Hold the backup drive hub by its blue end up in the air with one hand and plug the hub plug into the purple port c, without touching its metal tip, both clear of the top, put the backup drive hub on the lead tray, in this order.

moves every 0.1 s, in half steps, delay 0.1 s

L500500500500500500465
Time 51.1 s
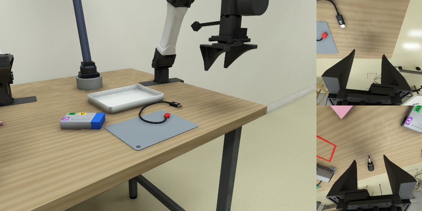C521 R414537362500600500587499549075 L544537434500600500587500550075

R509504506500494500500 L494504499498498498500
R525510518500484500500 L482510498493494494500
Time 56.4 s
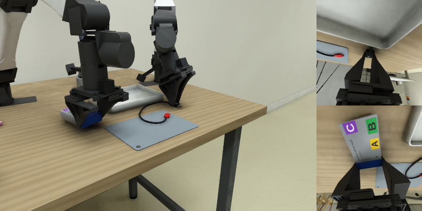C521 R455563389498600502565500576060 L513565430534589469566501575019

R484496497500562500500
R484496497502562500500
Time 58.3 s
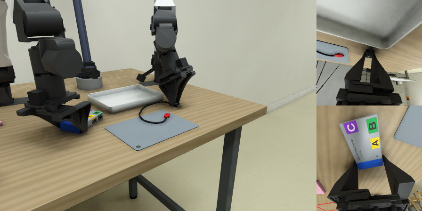C521 R446566385501600502594500466071 L513565430534589469566501575019

R503490507543500483500
R501490506554500479500
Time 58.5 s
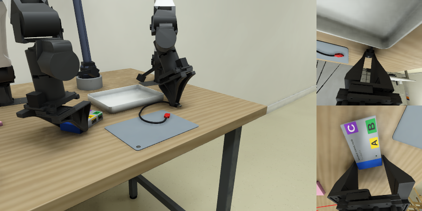C521 R446565385504599509594500466071 L513565430534589469566501575019

R503492507556500480500
R501494504549498482500
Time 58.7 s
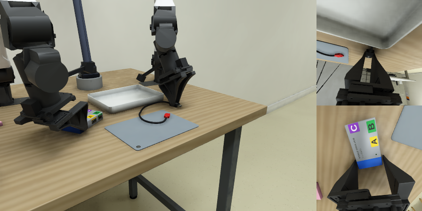C521 R447564386510596526594500466071 L513565430534589469566501575019

R501496504538500484500
R501498504529500488500
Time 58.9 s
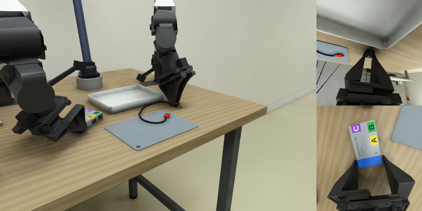C521 R447564387515590542594500466071 L513565430534589469566501575019

R502500502518500494500
hold
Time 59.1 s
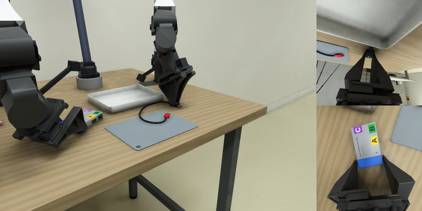C521 R447564387519584551594500466071 L513565430534589469566501575019

hold
hold
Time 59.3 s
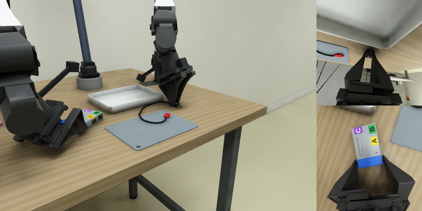C521 R447564387519583553594500466071 L513565430534589469566501575019

hold
R503502503499498504500
R503502503496496507500
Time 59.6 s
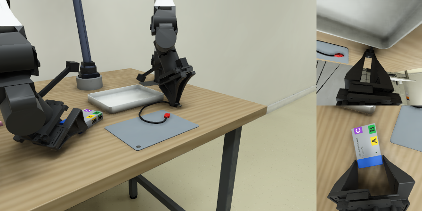C521 R447564387519583553594500466071 L513565430534589469566501575019

R502502502
R500502502497498503500
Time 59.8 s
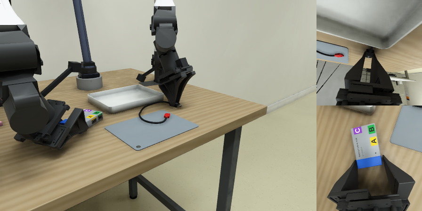C521 R447564387517584552594502467071 L513565430534589469566501575019

hold
hold
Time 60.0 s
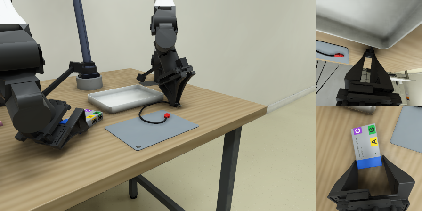C521 R447564387516584552595502468071 L513565430534589469566501575019

hold
R500500500500500502460
R500500500500500502460
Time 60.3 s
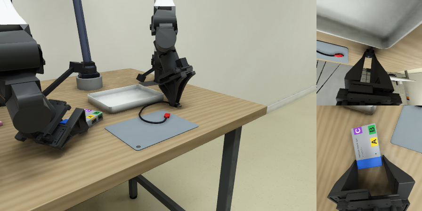C521 R447564387516584552595502468071 L513565430534589469566501575019

R500500498500500500460
R500502498500500500490
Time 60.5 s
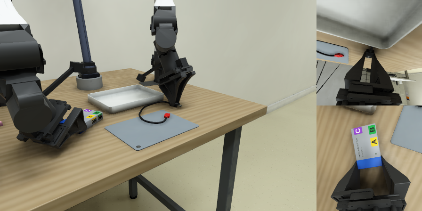C521 R447564387515584551595502468060 L513565430534589469566501575019

R500500500500500500490
R500500500500502500490
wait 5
R507482506 L502480502498506500500
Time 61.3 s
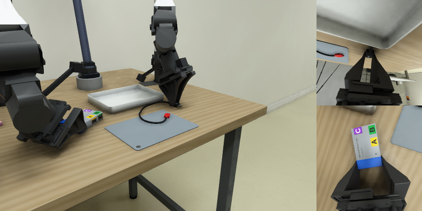C521 R447564387516584552595502468060 L513565430534589469566501575019

R516460512 L503456507498512500500
R530432521500502500500 L501428515500526498500
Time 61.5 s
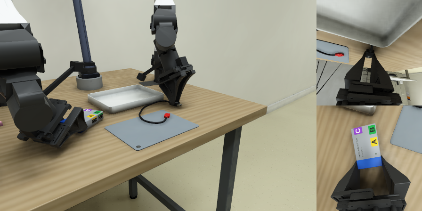C521 R448563388516585551595502468060 L513563430533589468567501574019

R540414531500504498500 L503416525500536498500
R556414545503506497500 L503422533501548496500
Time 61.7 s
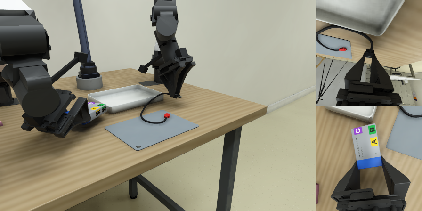C521 R451557389516585550595501468060 L513556432531588465574501568019

R571424557503508497500 L503438540501554496500
R582444565503510495500 L503454542503556495500
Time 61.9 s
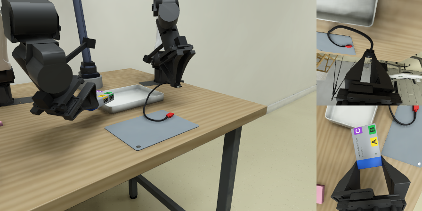C521 R456550393517586549594500467060 L514549435526588461583500555019

R589456571503510495500 L505466544503558495500
R592466574504508493500 L504474546503558495500
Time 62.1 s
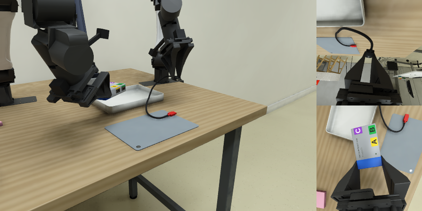C521 R464546399519586548593499464060 L514545438520588457592498539019

R595470572504508493500 L502478546501558496500
R595472570504508493500 L503482544501558496500
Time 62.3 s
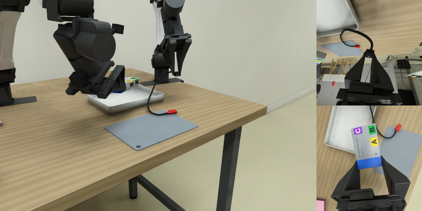C521 R472544405521586547592498462060 L514542443513588454598496521019

R593474570504510493500 L503484544501558496500
R595476572504510493500 L505484544501558496500
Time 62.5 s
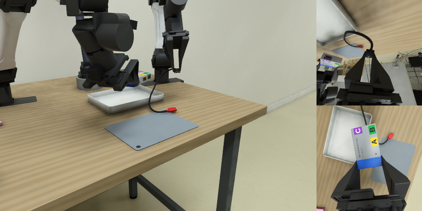C521 R481542411524586545591496460060 L515541446506588452600495502019

R591476571504508493500 L503482544503556497500
R588476567504506493500 L503484542503554497500
